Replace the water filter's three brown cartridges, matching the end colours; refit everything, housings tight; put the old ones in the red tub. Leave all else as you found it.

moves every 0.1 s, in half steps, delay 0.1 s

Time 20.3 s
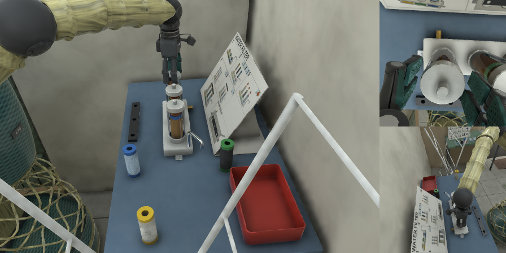C540 R483638494500600500473500404070e419555395

R500498500500614500500
R500500500500614500500e462462542
R500498500500614500500
R499500498501614502500e459464549
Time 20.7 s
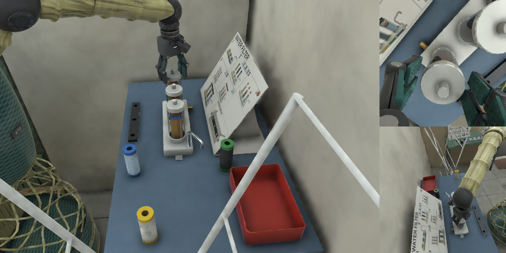C540 R483638494500600500409500458070e411545404

R500498500498614501500e460468553
R500500500498614501500
R500500500500602500500e460476553
R500498500500560500500
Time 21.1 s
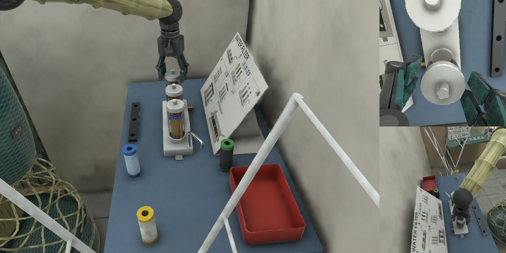C540 R483638493500600500409500541070e402538416

R499498498500520500500
hold
hold
R500500500500498500473
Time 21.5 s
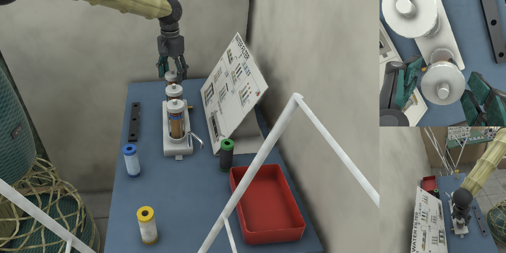C540 R483638493500600500417500556070e398537419

R500500500500490500500
R500500500500450500500
R498500501499408498500e537522450
R498500501502388499500
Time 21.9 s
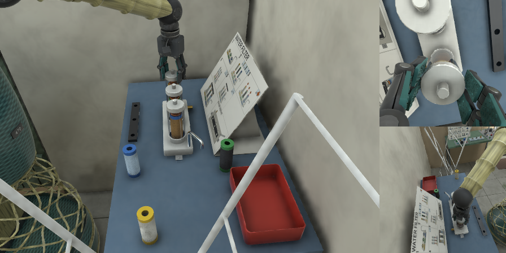C540 R483638493500600500406500534056e400537417

R498500501502384499500e544532441
R498500501500384500500
R498498501502384499500e543538448
R498498501502384499500e544544447
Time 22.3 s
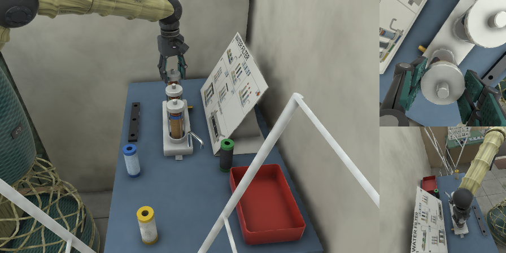C540 R483638493500600499413500450056e409544406

R498498501502386499500
R496498501502386499500e538544458
R496498501503386501500
R498498501503386501500e535548463
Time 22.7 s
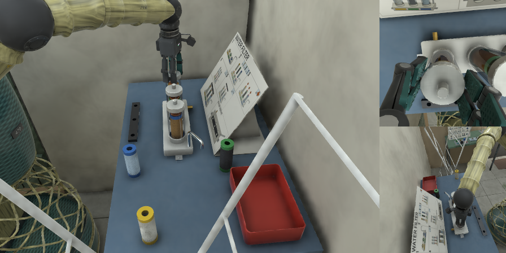C540 R483638494501600499481499402056e417553396

R498498501503388501500
R498498501503390501500e529546470
R497498499503392501500
R497498499503392501500e527546475
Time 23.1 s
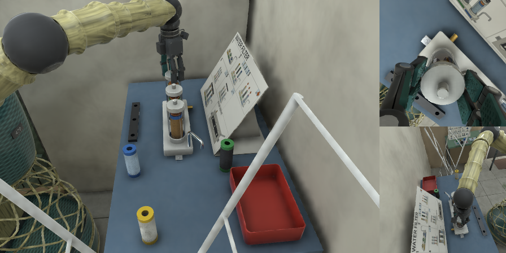C540 R483638494501600499560499420056e424562390

R498498501503390501500
R497498499501390502500e523544483
R497498499501392502500
R499498498501392502500e520542486
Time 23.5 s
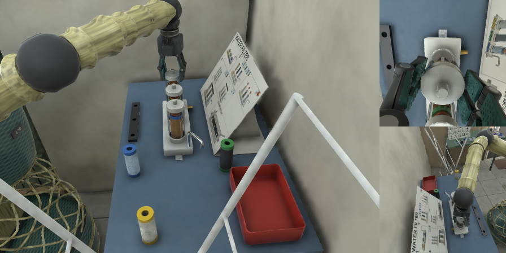C540 R483638494501600500599499490056e429571386

R500498500501394502500
R500498500500396500500e518540491
R500498500500396500500
R500498500500408500500e512530493
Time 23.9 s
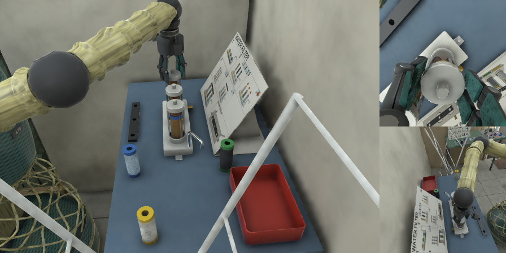C540 R483638494500600500577500564056e433579384

R500498500500446500500
R500498500501494502513
R500500500501550502500
R500500500500588500500e489474504
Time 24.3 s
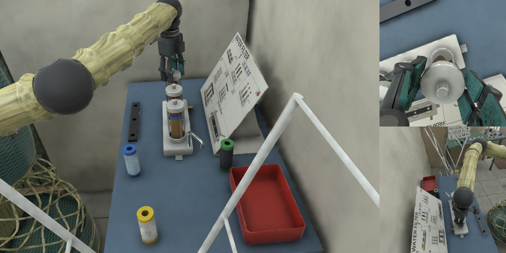C540 R483638494500600500558500581065e434583383

R498498501500602500500
R498500501501604502500e486468507
R500498500500606500500e485466510
R500500500498608501500
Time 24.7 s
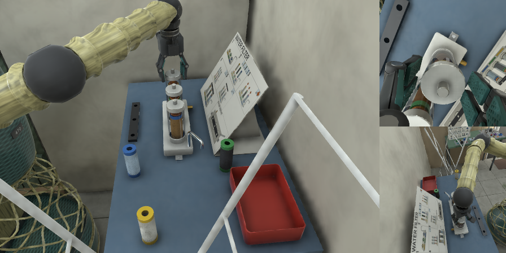C540 R483638494500600500598500519070e431576384

R500498500500608500500e481462513
R498498501500608500500
R500500500501610502500e480464514
R500498500501610502500
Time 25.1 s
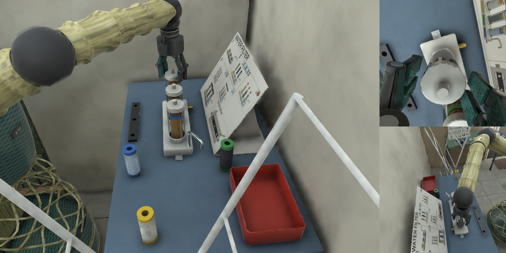C540 R483638493500600500581500441070e427568387

R500500500500608500500e477462519
R498498501498608501500
R498500501498610501500e473460525
R500498500500612500500
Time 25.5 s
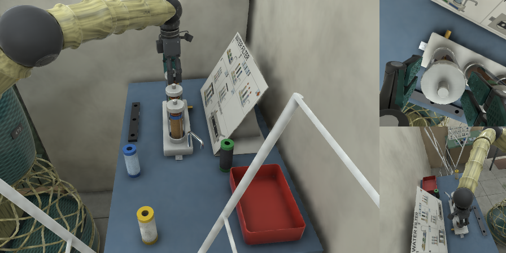C540 R483638494500600500511500401070e422559392

R500500500500614500500e468458529
R500498500500614500500
R500498500500614500500e463458539
R500498500500614500500
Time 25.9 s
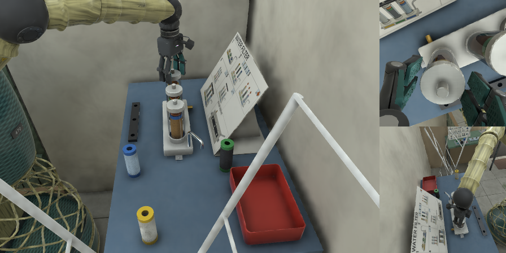C540 R483638494500600500432500427070e415550399

R500500500501614502500e461464544
R500500500500614500500
R500500500498614501500e457468552
R498498501498614501500
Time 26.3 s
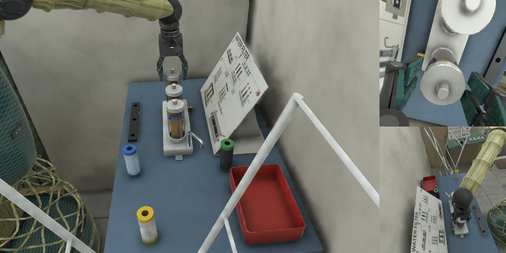C540 R483638493500600500400500504070e406541409

R500498500500592500500e465478545
R500498500500548500500
hold
hold
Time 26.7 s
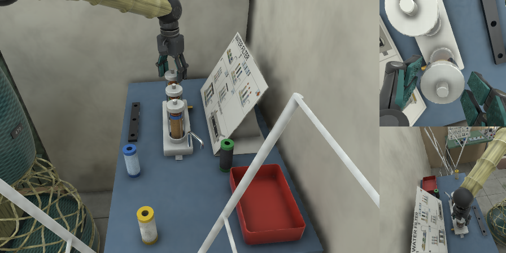C540 R483637493500600500416500555070e399537418

hold
hold
R500500500500498500473
R500500500500488500500
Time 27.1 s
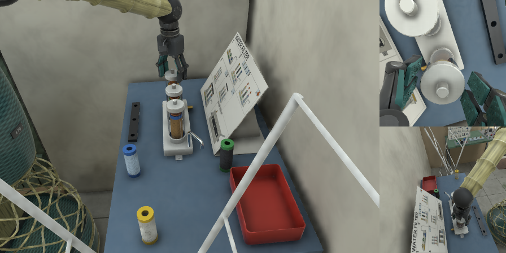C540 R483637493500600500416500554069e399537418

R500500500500448500500
R500500500500406500500e536522448
R498500501502384499500
R498500501502380499500e545536438
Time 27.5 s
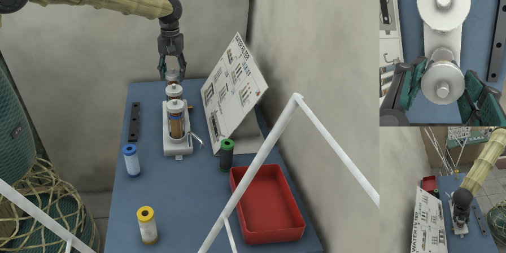C540 R483637493500600499400500509057e403539413

R498500501502380499500
R498498501502382499500e544542445
R498498501502384499500
R498500501503384501500e540544453
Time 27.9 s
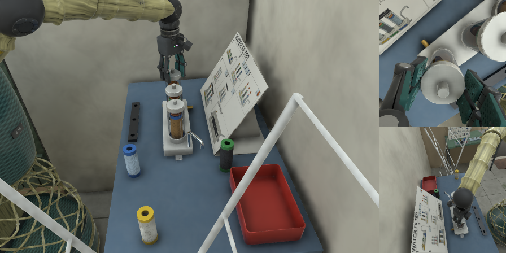C540 R483637493500600499430499429057e412547402

R498498501503386501500
R498498501503388501500e537548461
R498498501503386501500
R498498501503386501500e532548467
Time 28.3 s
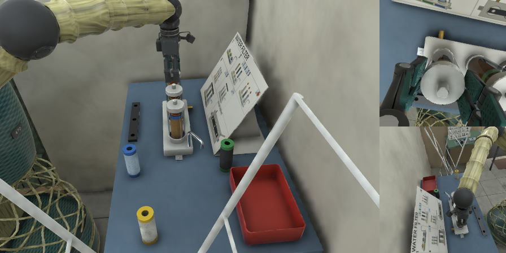C540 R483637494501600499508499400057e420556394

R498498501503388501500
R498498501503392501500e527546475
R498498501503392501500
R498498501503392501500e525546480
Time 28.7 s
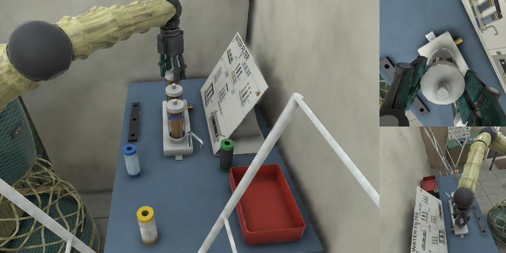C540 R483637494501600499579499439057e426565389

R498498501503392501500
R498496501501392502500e520542486
R498494501501392502500
R500492500501394502500e515536490
